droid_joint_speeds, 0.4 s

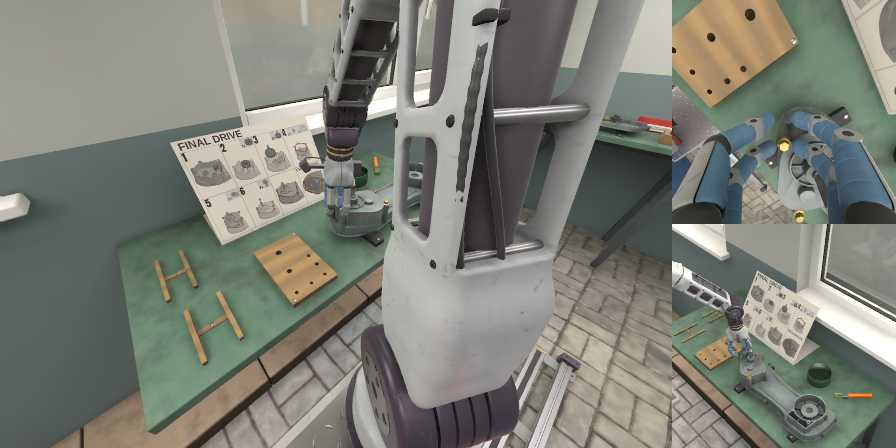R joints 27 10 123 5 44 2, 695 -182 124, 8 2 -100, 85 -53 5, 18, tips 18 -17 146, 18 17 147, -18 17 147, -18 -17 147. Torso joints 328. Base. Head -39 40. Camera 303 136 490, 59 -48 -64, -63 -77 0

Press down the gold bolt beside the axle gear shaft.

[0.02, -0.05, -0.25, -0.05, 0.32, 0.54, 0.84, 0.000, -0.002, 0.000, 0.000, 0.000, 0.000, 0.000, 0.003, 0.000, 0.000, -0.002, 0.000, 0.000, 0.000, 0.000, 0.000, 0.00, 0.00]
